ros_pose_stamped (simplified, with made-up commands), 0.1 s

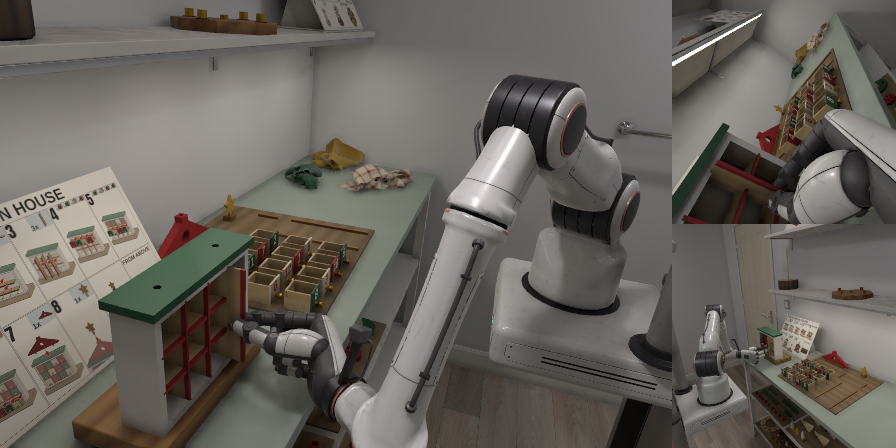R 552 343 975, 100 1 2, 2 -99 -14, 0, tips 21 55 176, 23 74 178, 9 64 89, -14 61 79, -31 60 72. Base. Camera 232 948 1427, 27 -88 -38, -94 -32 7
pose: {position: {x: 0.5521, y: 0.3435, z: 0.9746}, orientation: {x: -0.700, y: 0.043, z: -0.711, w: 0.054}}
gripper: {position: 0.0000}
thumb: {thumb_x: 0.0214, thumb_y: 0.0546, thumb_z: 0.1760}
index: {index_x: 0.0235, index_y: 0.0738, index_z: 0.1782}
middle: {middle_x: 0.0093, middle_y: 0.0638, middle_z: 0.0887}
ring: {ring_x: -0.0142, ring_y: 0.0607, ring_z: 0.0791}
little: {little_x: -0.0311, little_y: 0.0598, little_z: 0.0718}
base: {forward: 0.0000, left: 0.0000, turn_left: 0.000}

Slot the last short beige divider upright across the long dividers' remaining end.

pose: {position: {x: 0.5595, y: 0.3424, z: 0.9749}, orientation: {x: -0.700, y: 0.043, z: -0.710, w: 0.054}}
thumb: {thumb_x: 0.0256, thumb_y: 0.0733, thumb_z: 0.1698}
index: {index_x: 0.0258, index_y: 0.0602, index_z: 0.1731}
middle: {middle_x: 0.0093, middle_y: 0.0638, middle_z: 0.0886}
ring: {ring_x: -0.0144, ring_y: 0.0611, ring_z: 0.0787}
little: {little_x: -0.0305, little_y: 0.0598, little_z: 0.0719}
base: {forward: 0.0001, left: 0.0000, turn_left: 0.000}
